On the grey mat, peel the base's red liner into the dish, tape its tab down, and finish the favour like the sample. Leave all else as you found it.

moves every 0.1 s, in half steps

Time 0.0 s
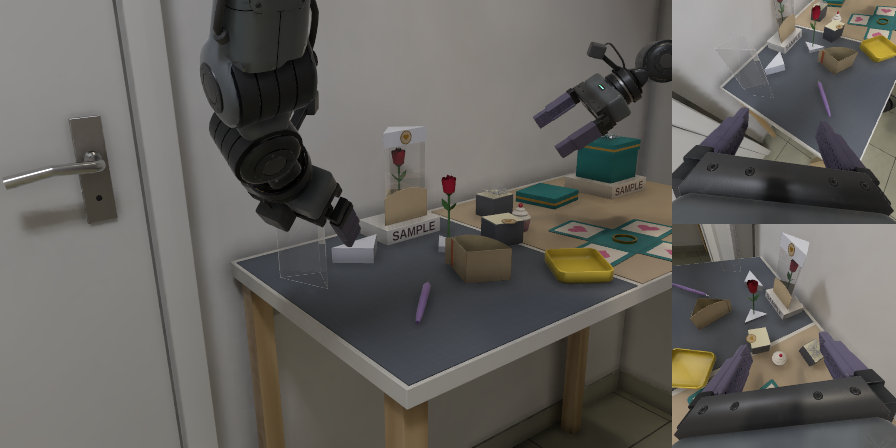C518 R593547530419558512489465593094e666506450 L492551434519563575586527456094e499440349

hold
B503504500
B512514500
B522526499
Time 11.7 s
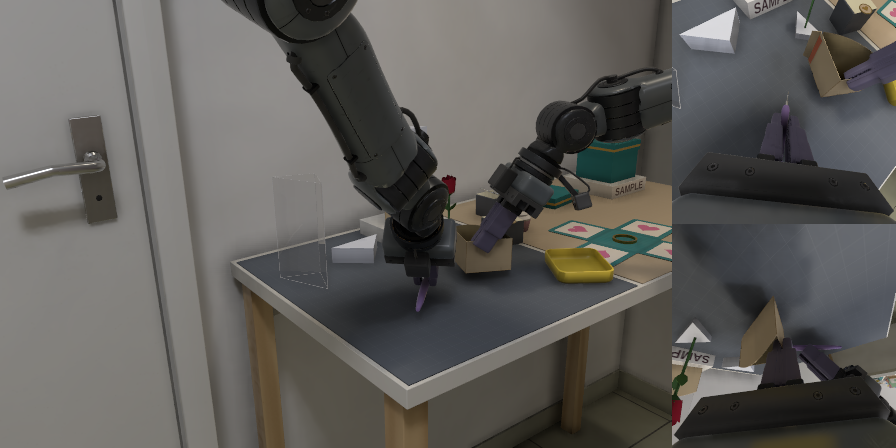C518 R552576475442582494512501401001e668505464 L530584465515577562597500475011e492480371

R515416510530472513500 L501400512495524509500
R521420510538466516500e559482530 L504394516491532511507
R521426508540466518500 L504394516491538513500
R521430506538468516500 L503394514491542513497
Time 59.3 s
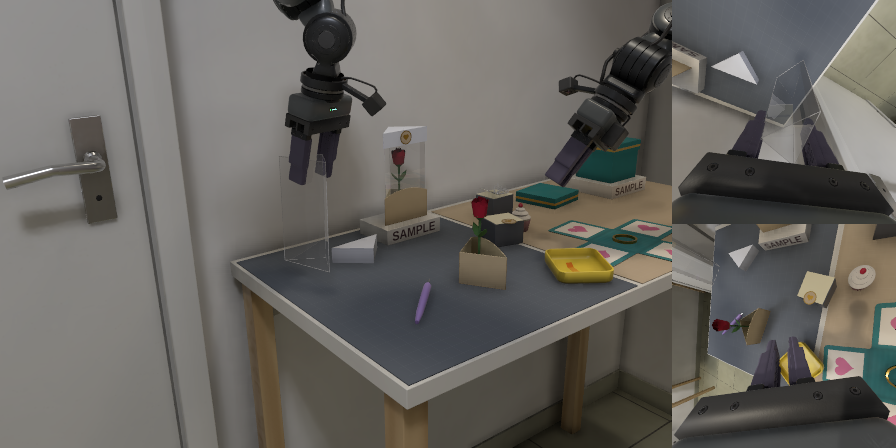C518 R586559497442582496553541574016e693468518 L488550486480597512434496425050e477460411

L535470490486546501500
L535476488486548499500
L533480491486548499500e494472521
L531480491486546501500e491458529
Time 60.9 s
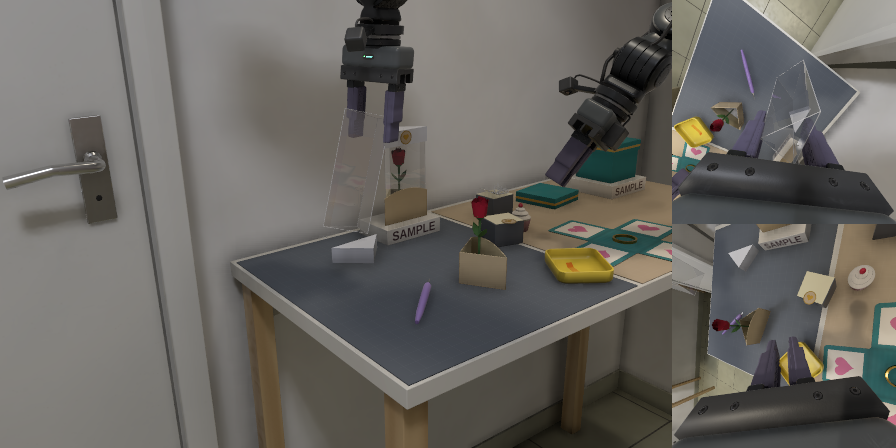C518 R587559497442582496553541574016e693467518 L512534478491600498420494559050e476432431

L523486494491546495500
L523484494491548495500
L523486492491548495500
L523486494493546493500
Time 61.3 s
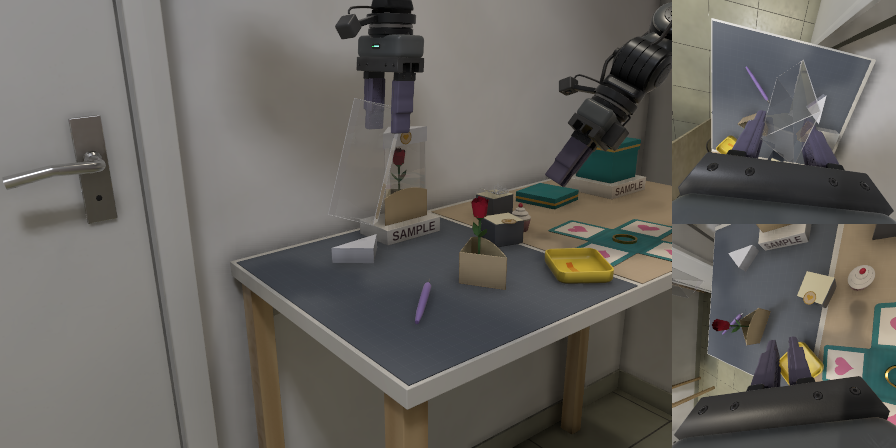C518 R587559497442582496553541574016e693468518 L518531476494600494446502584050e477429433

L523486494493546493500
L523486494493548493500e508482515
L523486494493548493500
L523486492493546493500
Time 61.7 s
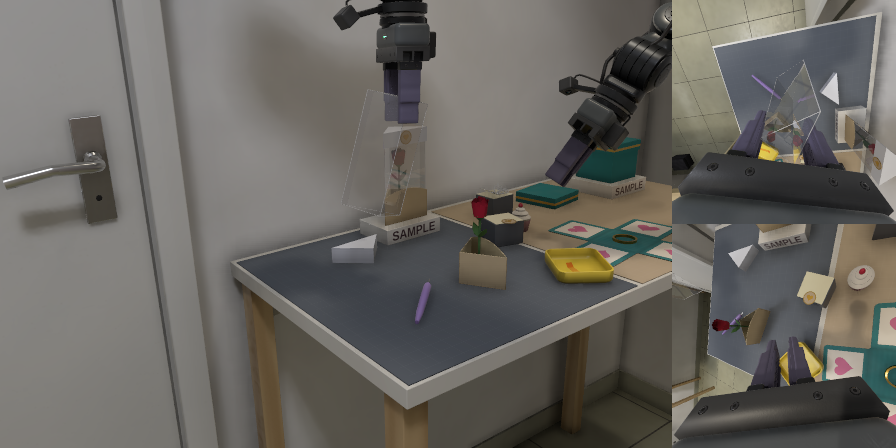C518 R587559497442582496553541574016e693467518 L523528475497600491480508598050e478426436

L523486492493546491500
L523486494495548490500
L525484493495548490500
L525486491495546490500
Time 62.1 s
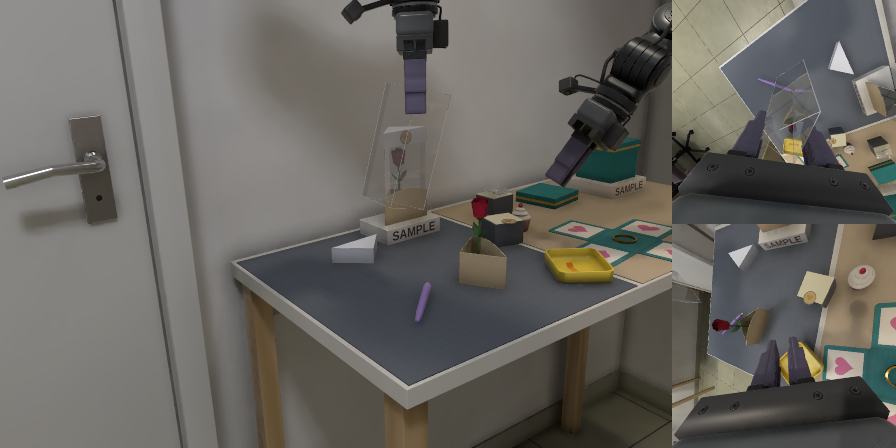C518 R587559497442582496553541574016e693467518 L528525473500599487517513598050e479424438

L525486491495546490500e510478517
L527484493497548490500e516460522
L528484495497548488500e516464520
L530484495497546488500e514476517
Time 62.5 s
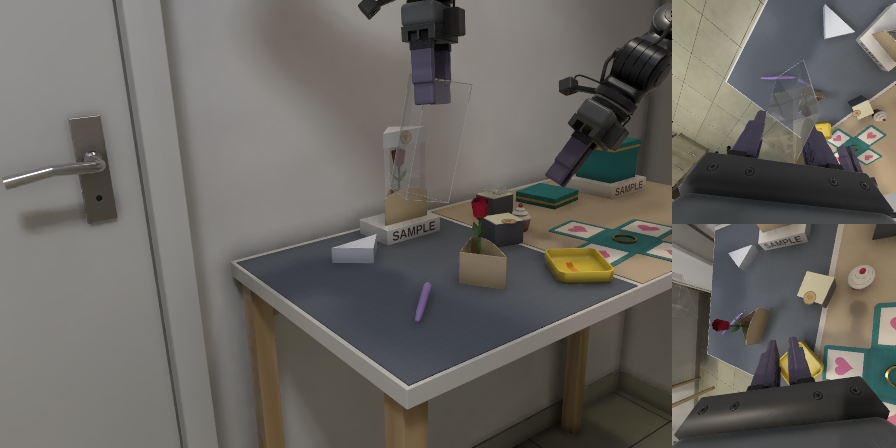C518 R587559497442582496553541574016e693468518 L534521472502599484551513585050e482418443

L530484497497546488500
L532486499497546488500
L536486502497546486500
L539488504497546486500
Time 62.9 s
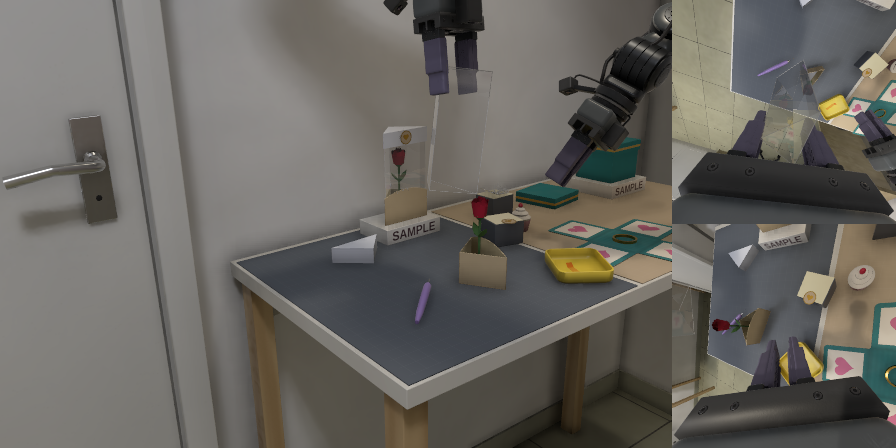C518 R587559497442582496553541574016e693468518 L542518472505598480579508561050e486415446

L540492514499546486500
L540498520499546486500
L534510521499536488500
L526520515501524492500
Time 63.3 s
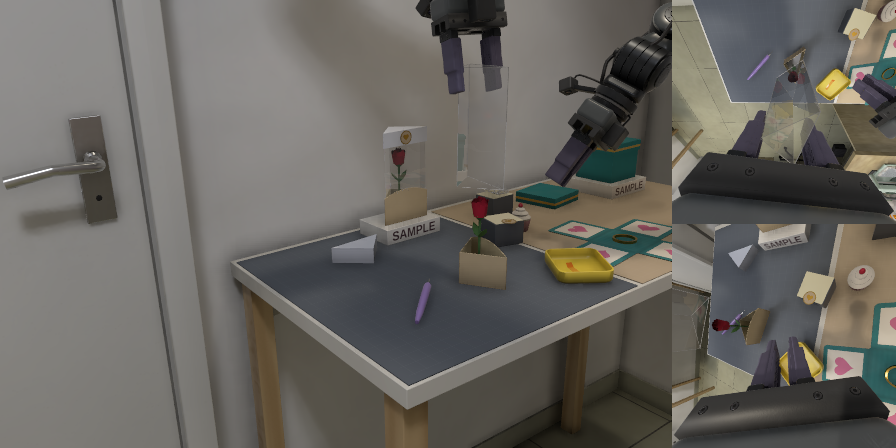C518 R587559497442582497553541574016e693468518 L550519475508597477594501535050e492415453

L513516509502512496500
hold
L500500500
hold
L500502500
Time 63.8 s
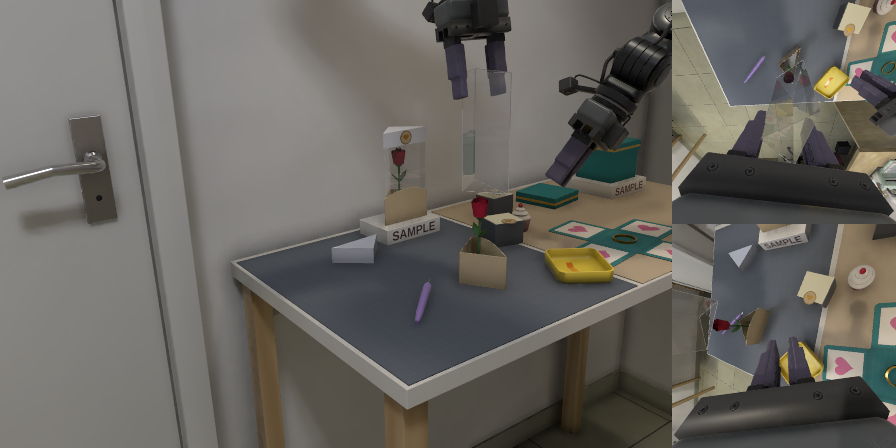C518 R587559497442582496553541574016e693468518 L551520476508597477595500532050e493417454

L500514498498498502500
L500528498498496502500
L500540500498496500500
L496548504496498500500
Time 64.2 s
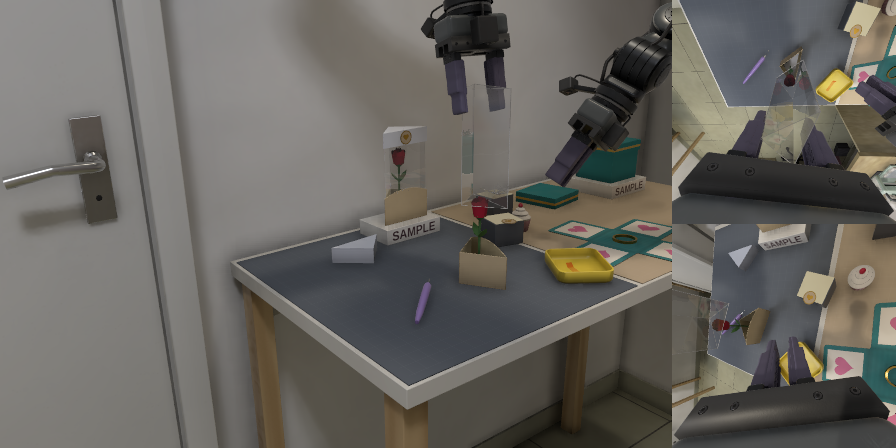C518 R587559497442582496553541574016e693468518 L550527476508597476594501534050e494420455

L496550504494500499500e515530512
L496548504494500497500e516528514
L497546506494500497500
L495542507494500499500
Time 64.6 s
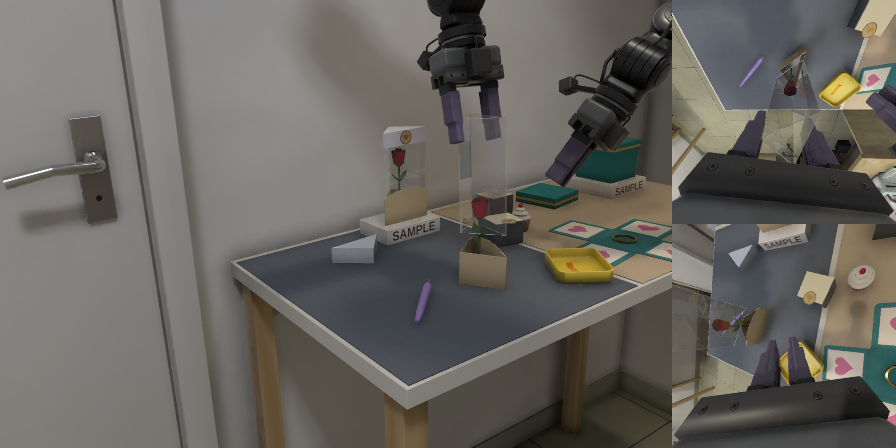C518 R587559497442582496553541574016e693468518 L550538477510595471594501534050e498427458

L496526504496500498500
hold
hold
hold
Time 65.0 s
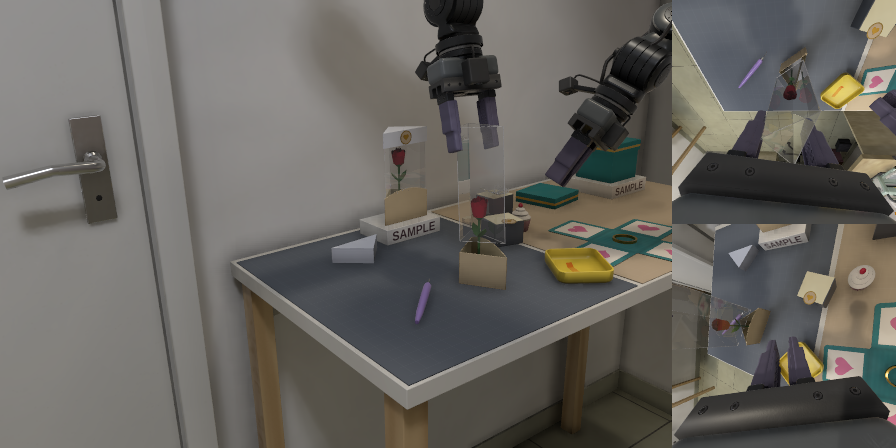C518 R586559497442582496553541574016e693468518 L549540477510595469594501534050e499430459

L502504502
L502510502502502500500
L500512500
L500510500
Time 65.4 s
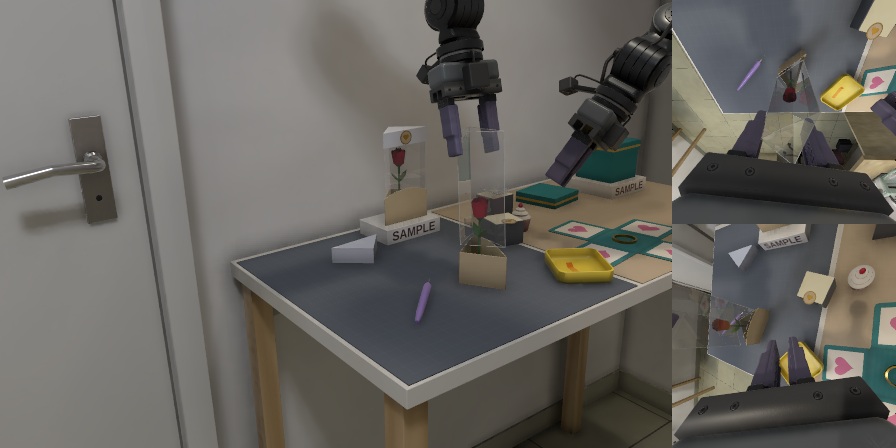C518 R587559497442582496553541574016e693468518 L549542478510595470594501533050e499431459

L504508502
L506508503
L504506502
L502504502
